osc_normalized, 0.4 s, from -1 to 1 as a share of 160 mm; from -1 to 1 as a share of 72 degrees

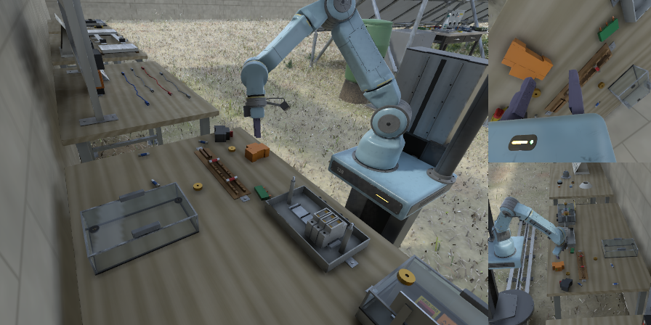R 489 -185 120, 11 40 -91, 46 79 40, 56. Base. Camera 954 437 524, -46 -69 -56, -85 53 5

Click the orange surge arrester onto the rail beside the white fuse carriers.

[-0.016, -0.253, -0.139, 0.212, 0.278, -0.323, -0.57, 0.000, 0.000, 0.000]
